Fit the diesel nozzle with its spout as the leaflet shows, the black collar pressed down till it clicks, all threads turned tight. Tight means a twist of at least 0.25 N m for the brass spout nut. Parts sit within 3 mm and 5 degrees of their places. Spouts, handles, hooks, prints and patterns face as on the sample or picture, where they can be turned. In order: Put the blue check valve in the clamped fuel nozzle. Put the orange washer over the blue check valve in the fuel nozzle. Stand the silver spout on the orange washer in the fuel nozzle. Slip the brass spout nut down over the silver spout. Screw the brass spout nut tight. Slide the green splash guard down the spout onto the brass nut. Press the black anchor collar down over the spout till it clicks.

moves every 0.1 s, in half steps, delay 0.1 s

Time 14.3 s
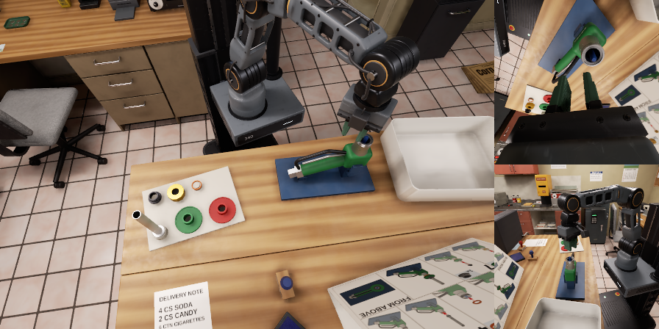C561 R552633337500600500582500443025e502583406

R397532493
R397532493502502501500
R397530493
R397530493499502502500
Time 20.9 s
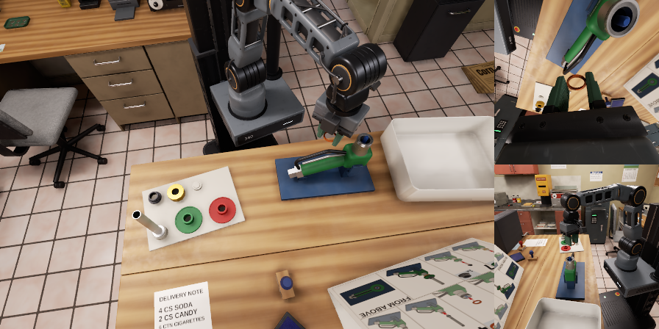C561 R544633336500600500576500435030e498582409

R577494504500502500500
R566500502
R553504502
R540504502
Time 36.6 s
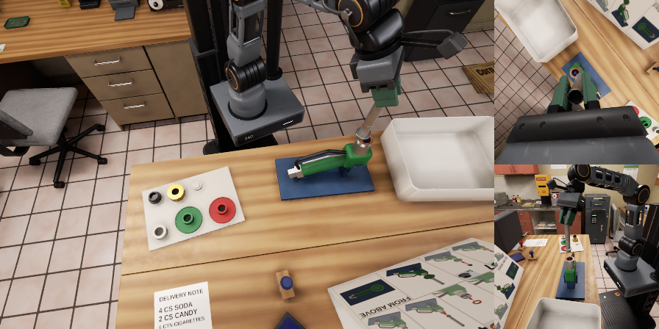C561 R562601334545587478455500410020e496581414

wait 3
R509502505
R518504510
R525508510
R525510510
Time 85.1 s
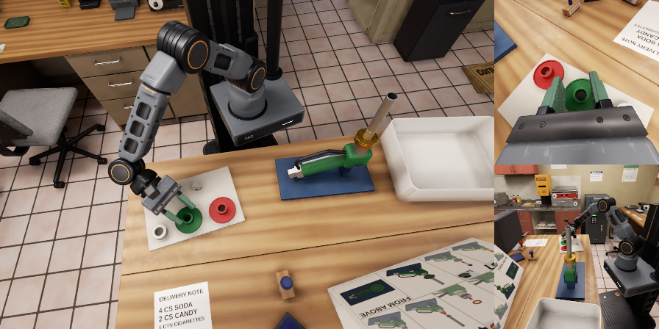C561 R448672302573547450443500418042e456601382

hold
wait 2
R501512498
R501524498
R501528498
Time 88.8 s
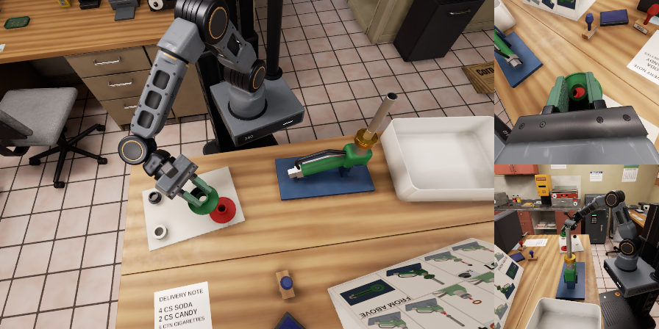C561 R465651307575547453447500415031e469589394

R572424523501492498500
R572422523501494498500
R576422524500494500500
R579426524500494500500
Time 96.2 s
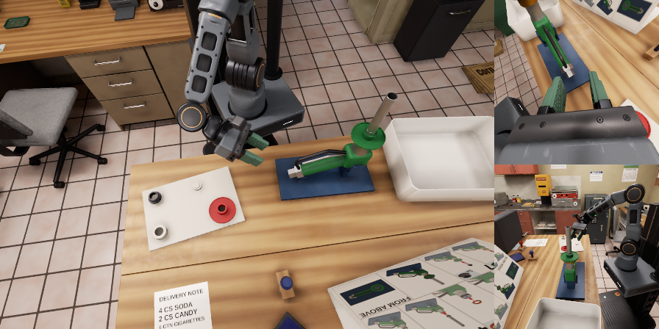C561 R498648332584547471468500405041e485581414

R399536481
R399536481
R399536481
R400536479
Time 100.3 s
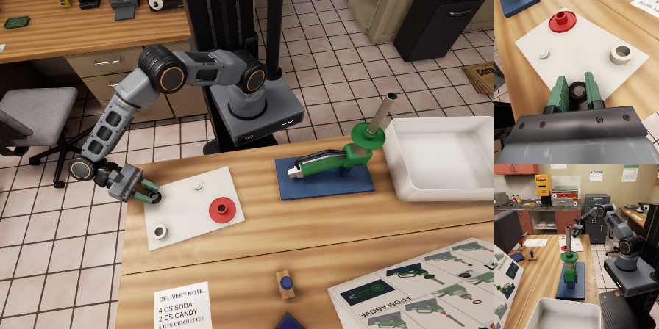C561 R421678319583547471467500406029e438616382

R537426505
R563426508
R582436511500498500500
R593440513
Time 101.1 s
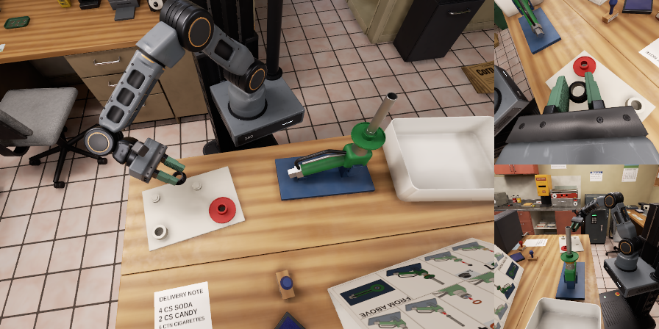C561 R448651323583547471467500406029e460592394

R593444513
R595442511
R595442511
R595442511
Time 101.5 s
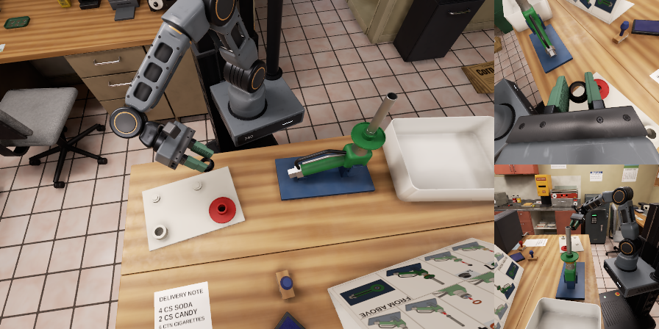C561 R469639325583547471467500406029e474584404

R593442513
R593442513
R593442513
R595442511
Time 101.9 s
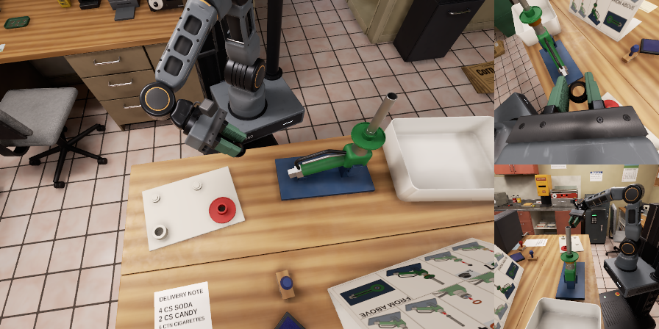C561 R490626328583547471467500406029e485580416

R593442510
R593442510
R593442513
R593440513
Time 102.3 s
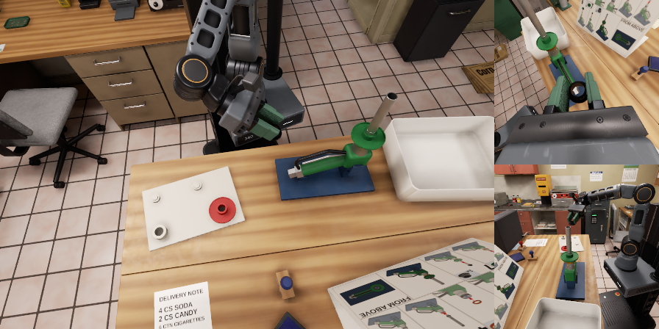C561 R510614330583547471467500406029e489580427

R593440510
R593442510
R595444511
R598452511
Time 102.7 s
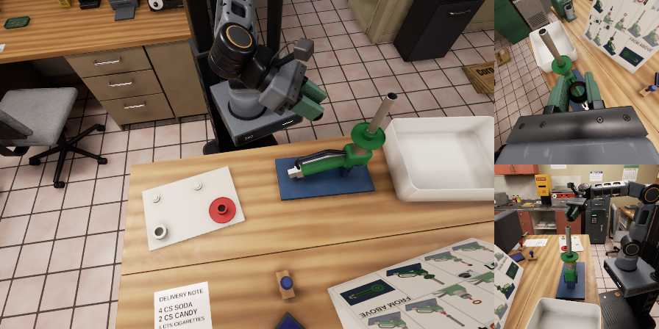C561 R531601332583547471467500406029e489580432

R599462509
R595476508
R585488508
R570498506
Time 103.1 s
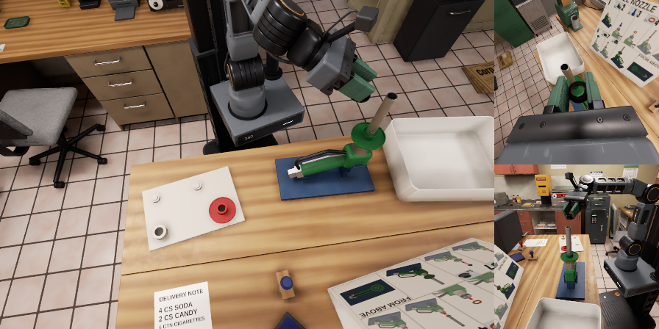C561 R552593335583547471467500406029e487580431

R556502505
R537504502
R523502501
R511502499
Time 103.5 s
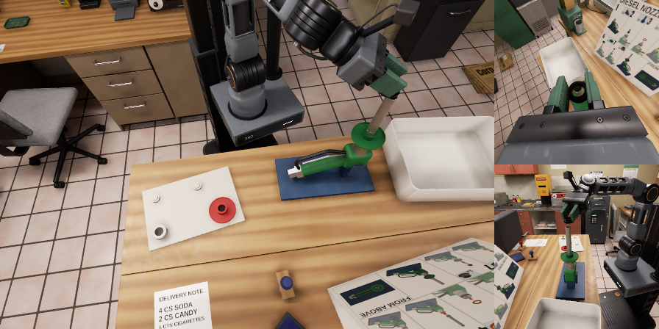C561 R564593337583547471467500406029e487580428

hold
hold
hold
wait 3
R504506501
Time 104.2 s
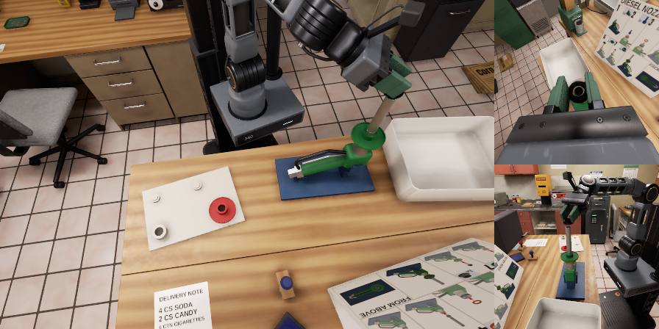C561 R566594336583547471467500406029e487580428

R508516499
R508520499
R503520500
R500524500
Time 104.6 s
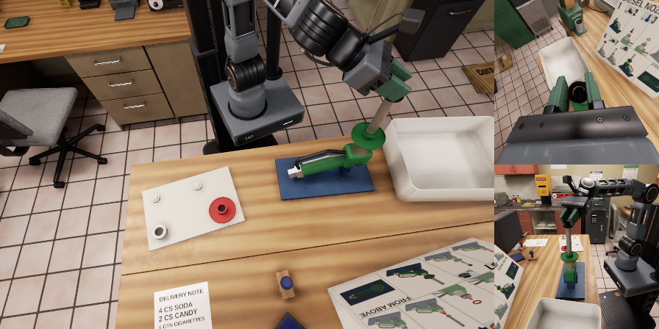C561 R567597336583547471467500406029e488580427

R500532500
R499554502
R500572503
R500582500
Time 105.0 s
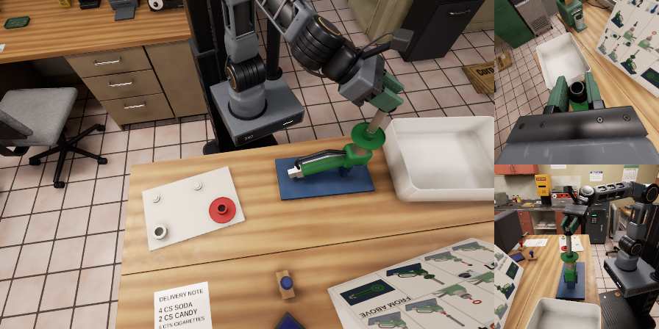C561 R567606337583547471467499406029e487580428

R500580500503498500500
R500566500
R500552500
R500534500
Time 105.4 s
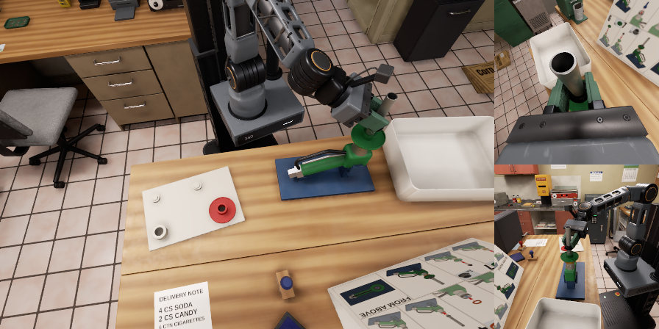C561 R567622337584547472468500405028e488580426

R500520500
R500510500
hold
hold
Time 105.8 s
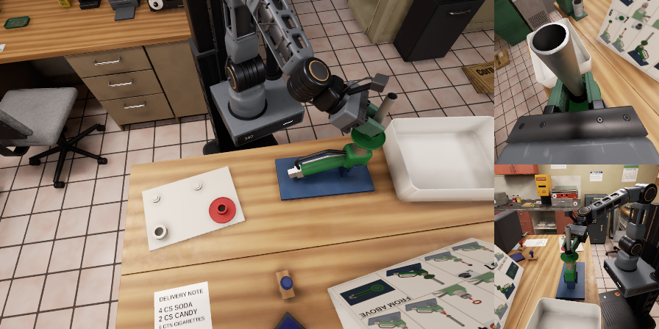C561 R567626337584547472468500405028e489580425

hold
R500504500
R502510501
R503516500
R503518500500500500500
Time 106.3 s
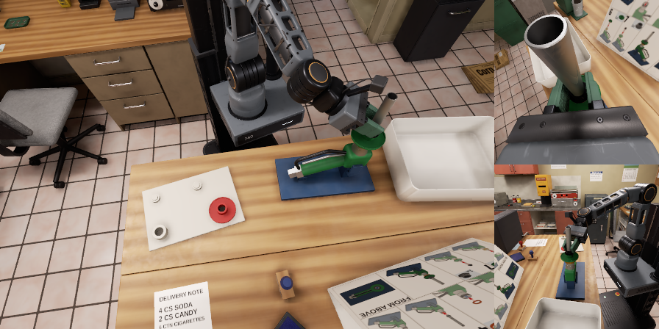C561 R567627337584547471468500405028e489580425

R503522500
R504526501
hold
hold
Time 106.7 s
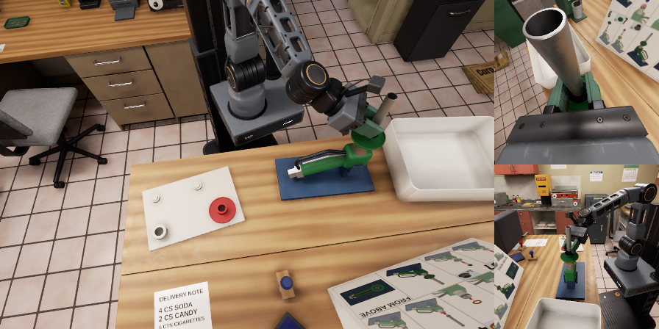C561 R567627337584545471467500406028e489580424

hold
R504518501
R503510500
R502504501
R502498501
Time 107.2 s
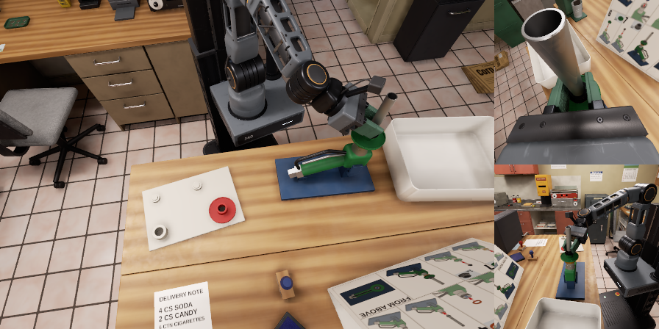C561 R567627337584546471467500406028e489580425

R502496501
hold
hold
R502496501500500500516
hold
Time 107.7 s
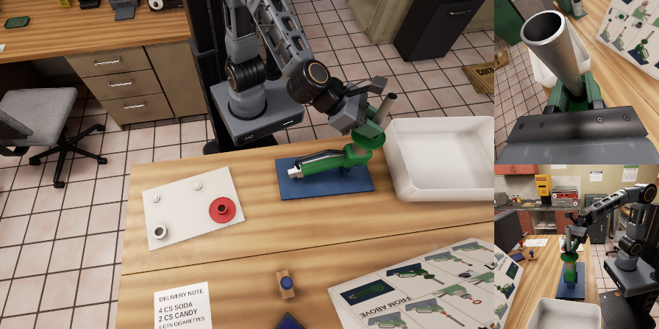C561 R567627337583547471467500406028e489580425

hold
hold
hold
hold
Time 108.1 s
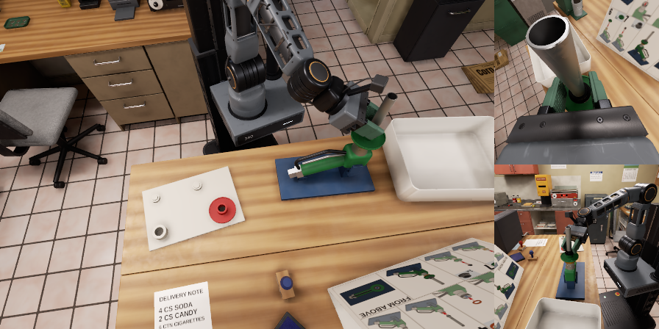C561 R567627337583547471467500405044e489580425

hold
hold
R485496506
R467492512
R441484521
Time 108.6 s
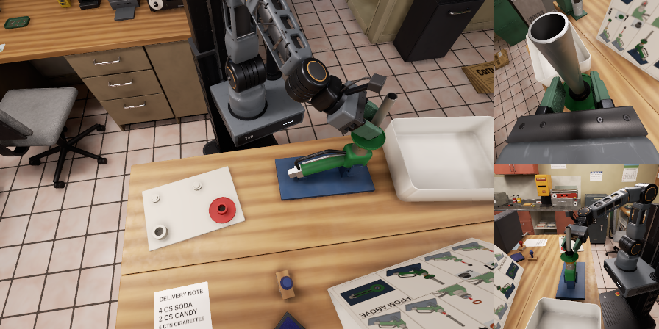C561 R565626338583547471467500405044e488580426

R421476526500500500526
R417468528
R426462527
R441464521
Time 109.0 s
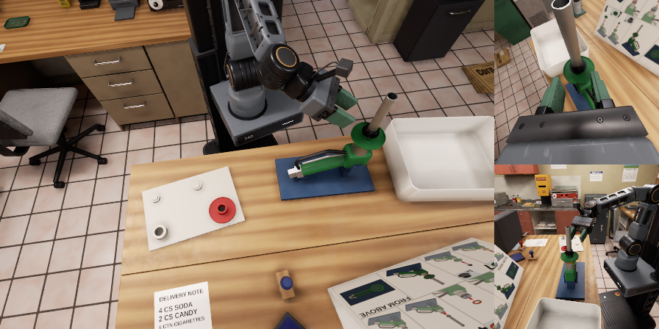C561 R549620343584547471467500406050e485581437

R455468517
R471476510
R483484504
R492492501
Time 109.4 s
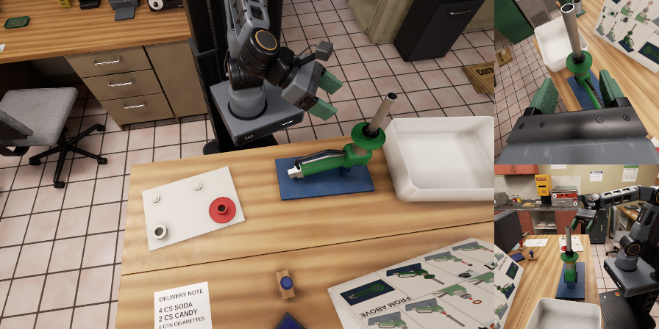C561 R540614346584547471467500406070e486582444

hold
hold
hold
hold
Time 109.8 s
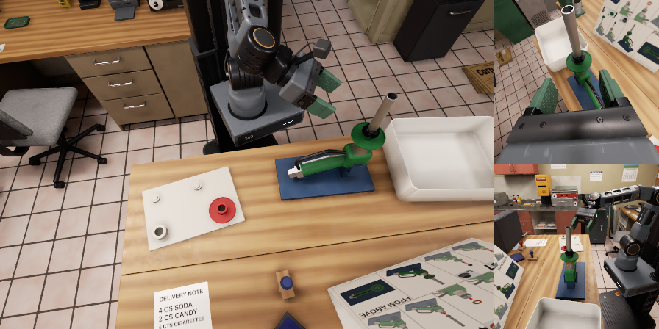C561 R540614346583547471467500406070e486583445

hold
hold
hold
hold
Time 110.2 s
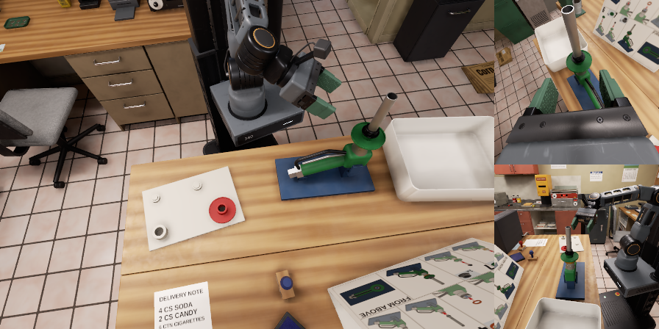C561 R540614346583547471467500406070e486582445

done
